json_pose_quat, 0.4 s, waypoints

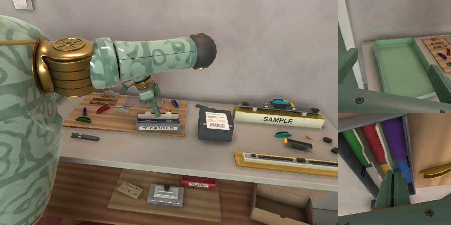R 418 -432 55, -1 -37 -93, 100 -2 0, 2. L 386 337 334, 77 -48 -41, -55 -83 -6, 110. Base. Camera -412 -395 522, 87 -9 -49, -8 -100 4
{"right": {"position": [0.418, -0.432, 0.055], "rotation": [0.133, 0.699, 0.689, -0.136], "gripper": 0.002}, "left": {"position": [0.386, 0.337, 0.334], "rotation": [0.132, 0.799, -0.257, 0.528], "gripper": 0.110}, "base": [0.000, 0.000, 0.000]}

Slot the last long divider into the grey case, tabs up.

{"right": {"position": [0.418, -0.432, 0.049], "rotation": [0.131, 0.702, 0.687, -0.135], "gripper": 0.000}, "left": {"position": [0.387, 0.337, 0.334]}}
